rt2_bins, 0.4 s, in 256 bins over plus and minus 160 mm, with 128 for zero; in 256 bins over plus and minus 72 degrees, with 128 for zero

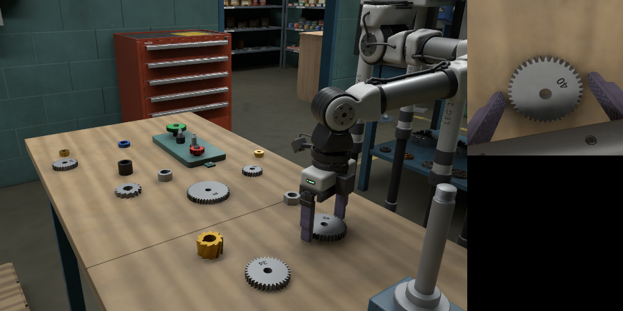R 679 248 15, -1 0 -100, -98 -20 1, 100. Base. Camera 1177 698 416, -51 -78 -38, -84 55 0

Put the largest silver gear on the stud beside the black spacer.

0 128 128 128 128 128 128 115 128 128 128
